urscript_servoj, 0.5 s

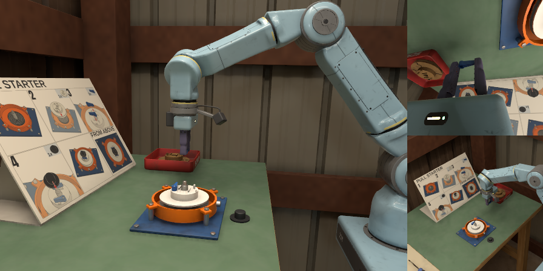R joints 3 31 12 85 -28 75 -11, 607 47 98, 0 0 -100, -1 100 0, 29. Torso joints 378. Base. Camera 445 793 275, 15 -97 -18, -99 -15 3
servoj([0.0487, 0.5434, 0.2066, 1.4904, -0.4891, 1.3177, -0.1991])
rq_move(152)
set_torso([0.378])
set_base([0.000, 0.000, 0.0000])

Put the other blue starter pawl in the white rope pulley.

servoj([-0.1638, 0.5146, 0.2261, 1.5439, -0.4847, 1.2919, 0.0456])
rq_move(255)
